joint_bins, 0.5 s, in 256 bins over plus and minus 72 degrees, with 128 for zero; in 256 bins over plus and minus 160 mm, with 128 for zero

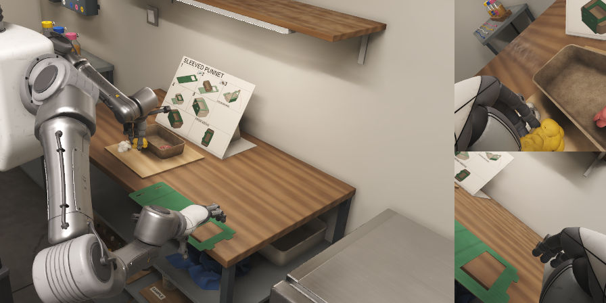R joints -47 50 -13 124 -50 -23 91, 318 -403 74, 40 -2 -91, 91 -6 41, 104, tips 8 -18 128, 25 121 130, 7 121 131, -11 122 127. L joints 69 28 -95 98 53 -102 156, 608 103 72, 0 1 -100, -42 -91 -1, 36, tips 13 -19 134, 26 -74 136, 7 -67 135, -11 -46 62. Torso joints 865. Base. Camera -560 -1036 903, 74 48 -47, 57 -82 6

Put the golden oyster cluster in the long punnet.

128 128 128 129 128 128 128 255 128 128 128 128 128 128 128 128 128 128 128 128 134 133 122 127 116 147 99 51 127 128 128 128 128 128 128 128 128 128 128 128 127 128 128 128
